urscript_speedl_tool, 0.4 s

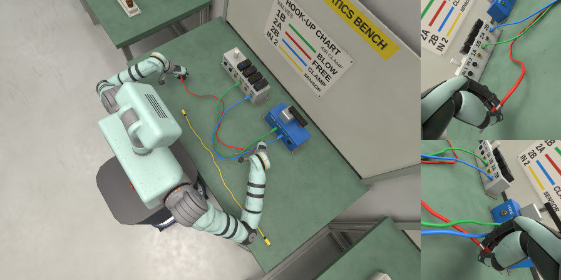R 281 1106 323, 15 99 -1, 32 -4 94, 9, tips 13 26 104, 20 48 105, 6 48 105. L -105 1107 725, 1 99 16, -98 4 -20, 8, tips 12 -28 105, 21 -48 105, 5 -50 105. Base. Camera 1183, 4 95 32, 100 -4 0

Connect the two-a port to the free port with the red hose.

speedl(in_tool([0.025, 0.091, -0.039, -0.11, 0.05, -0.69]), a=5) # right
rq_move(255) # right
set_thumb([0.001, 0.008, -0.005]) # right
set_index([-0.002, -0.004, -0.001]) # right
set_middle([0.000, -0.002, 0.000]) # right
speedl(in_tool([0.108, -0.190, -0.046, 0.13, 0.06, 0.88]), a=5) # left
rq_move(255) # left
set_thumb([0.000, 0.000, 0.000]) # left
set_index([-0.002, 0.003, -0.001]) # left
set_middle([0.000, 0.000, 0.000]) # left
set_base([0.000, 0.000, 0.000])
